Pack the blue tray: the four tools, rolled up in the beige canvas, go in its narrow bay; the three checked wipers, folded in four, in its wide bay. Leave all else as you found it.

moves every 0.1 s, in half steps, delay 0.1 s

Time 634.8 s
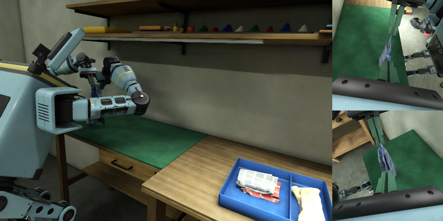C516 R396560579450574545568502573005e466567509 L378560595550574454431502427003e282554613

R516474496506470508500 L502472473494470492500e464482496
R516474496506470508500 L504474472493468490500
R516476496506470508500 L504476472493468490500
R516478496506470508500 L504476474494470492500
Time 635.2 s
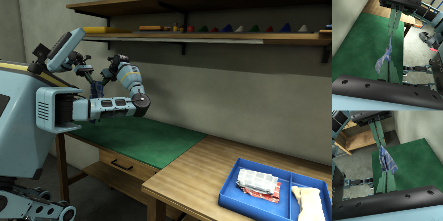C516 R400554577436568535549502587002e465569510 L379554589565568465451502413003e274550612

R516480497505472507500 L504478479495474493500
R516482497503476507500 L502482480495476493500
R512484497502480506500 L502486484495480493500
R509488496503484503500 L501486487498484494500
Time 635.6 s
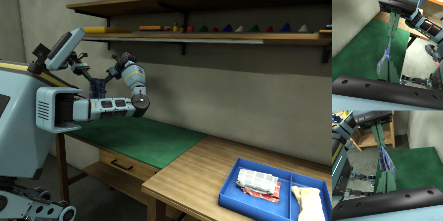C516 R403550577427564524532501595002e464570513 L380550584574563475468501405003e270547611

R508490499503488503500e499494503 L500490489498486496500
R508492499502490504500 L499492492499490498500e491482493
hold
L498498501
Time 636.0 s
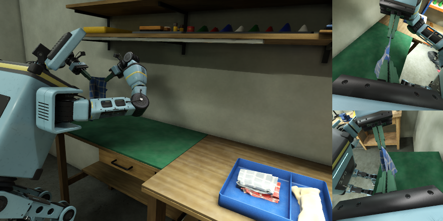C516 R404549576424561519525500597002e463569513 L380549582576561481475501403003e269544610

hold
hold
hold
hold
